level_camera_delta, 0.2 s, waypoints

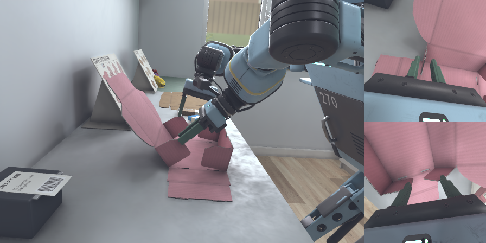R 49 251 975, -22 98 1, -97 -22 5, 73. L 19 248 734, -73 69 1, 2 0 100, 27. Base. Camera 343, 2 27 96, 100 -6 0

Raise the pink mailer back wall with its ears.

R511514501500500489482 L536485427500500480483 B500500500
